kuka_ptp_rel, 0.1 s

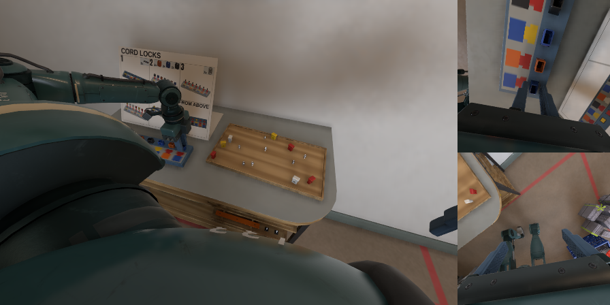R joints 98 50 -76 125 -74 103 -103, 343 -176 1032, 0 0 -100, 0 -100 0, 110. L joints 57 91 -79 107 84 -69 -49, 336 476 808, 0 -1 -100, 91 40 0, 23. Torso joints 355. Base. Head 40 48. Camera 90 50 1281, 52 43 -74, 64 -77 0

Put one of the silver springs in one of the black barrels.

L: PTP_REL {A1 0.83, A2 -0.16, A3 1.24, A4 0.49, A5 0.43, A6 -2.03, A7 0.50}
